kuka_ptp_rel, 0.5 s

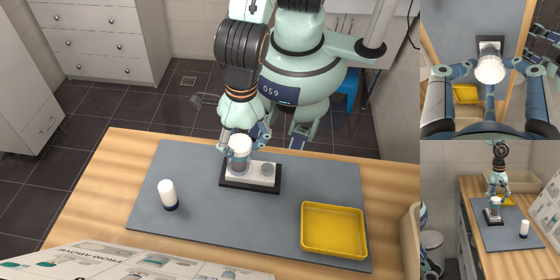R joints -8 18 111 -1 44 -163, 435 59 142, 0 0 -100, -99 16 0, 51, tips 0 -33 146, 29 16 146, -29 17 146. Torso joints 287. Base. Camera 824 263 670, -52 -38 -76, -54 84 -5

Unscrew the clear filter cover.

PTP_REL {A1 -0.05, A2 -0.06, A3 0.15, A4 -0.05, A5 -0.21, A6 9.62}
GRIP(65.2)
SET_thumb({thumb_x 0.0, thumb_y -37.3, thumb_z 13.0})
SET_index({index_x 42.0, index_y 23.9, index_z 20.9})
SET_middle({middle_x -41.7, middle_y 24.0, middle_z 20.5})
